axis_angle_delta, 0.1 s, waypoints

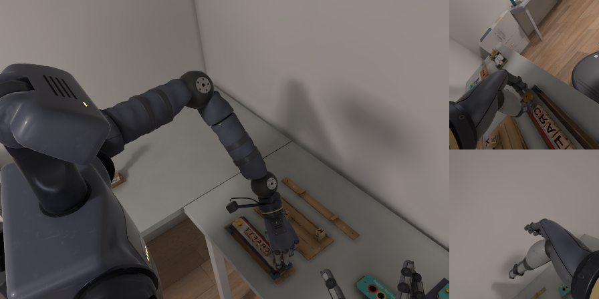R 418 -277 1305, 50 87 3, 85 -50 19, 96, tips 15 -12 123, 21 106 124, 4 106 125, -13 107 122, -28 104 102. L 445 54 866, -1 -6 -100, 12 99 -6, 16, tips 15 -31 124, 24 -63 126, 6 -60 125, -10 -42 57, -22 -42 51. Camera 145 -516 1878, 24 70 -67, 90 -42 -12

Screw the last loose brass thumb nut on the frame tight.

right position: 0.0 0.1 0.0; rotation: -0.72 -0.23 0.65 0.1
left position: 0.0 -0.1 0.0; rotation: 0.00 0.00 -1.00 49.7; gripper: 0.2; thumb: 0.0 -0.9 -0.2; index: -0.1 0.7 -0.2; middle: 0.0 0.3 -0.1; ring: 0.0 -0.1 -0.1; little: 0.1 0.2 0.2
